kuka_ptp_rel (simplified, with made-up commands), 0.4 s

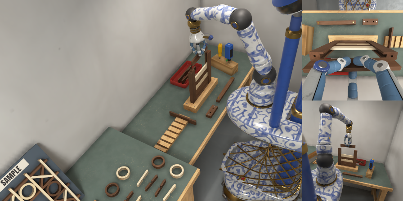R joints -26 19 -41 96 10 77 -77, 459 -59 351, -14 -1 -99, 50 86 -7, 11, tips 0 -13 146, 10 4 145, -14 8 147. Torso joints 536. Base. Camera -239 1207 1395, 49 -53 -69, -82 -55 -15

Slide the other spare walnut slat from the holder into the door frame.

PTP_REL {A1 -0.25, A2 1.96, A3 0.33, A4 0.72, A5 -0.50, A6 -0.93, A7 1.27}
GRIP(0.0)
